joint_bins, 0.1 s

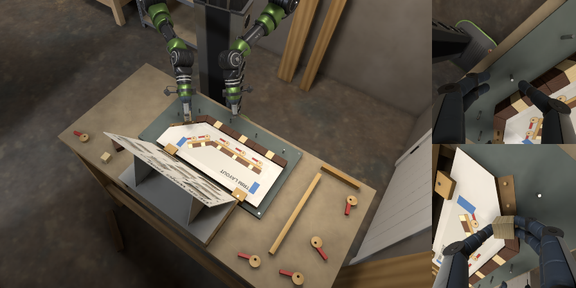R joints -50 -13 99 -28 -35 -146, 373 66 92, 23 13 -97, -82 -50 -26, 29, tips 0 -23 144, 12 23 146, -12 24 146. L joints -16 -37 117 -36 -59 -116, 263 226 84, -2 1 -100, 82 57 -1, 48, tips 0 33 145, 12 -31 146, -12 -32 146. Torso joints 823. Base. Camera 1016 521 1094, -47 -24 -85, -44 90 -1

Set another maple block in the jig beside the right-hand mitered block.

128 128 128 130 128 126 28 128 128 128 128 128 128 128 128 128 128 128 128 128 128 128 96 128 128 128 128 128 128 128 128 128 128 128 128 128
